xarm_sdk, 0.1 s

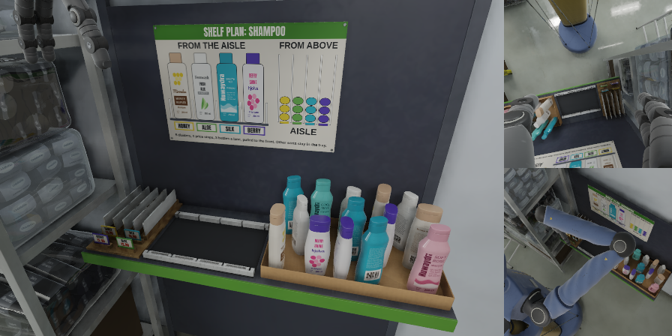R 510 18 557, 0 1 -100, 29 96 0, 152, tips 0 -92 177, 15 90 178, -15 90 178. Base. Camera 59 -416 605, 87 23 -45, 24 -97 -2
arm.set_servo_cartesian([510.4, 18.3, 556.8, 179.8, -0.3, 163.1])
arm.set_gripper_position(850)
arm.move_thumb(0.0, -91.8, 176.7)
arm.move_index(15.2, 90.2, 178.2)
arm.move_middle(-15.2, 90.2, 178.2)
base.move(0.0, 0.0, 0.0)

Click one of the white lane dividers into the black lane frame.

arm.set_servo_cartesian([521.2, 26.7, 538.3, 179.7, -0.3, 163.8])
arm.set_gripper_position(842)
arm.move_thumb(0.0, -84.3, 176.7)
arm.move_index(15.2, 83.2, 178.2)
arm.move_middle(-15.2, 83.2, 178.2)
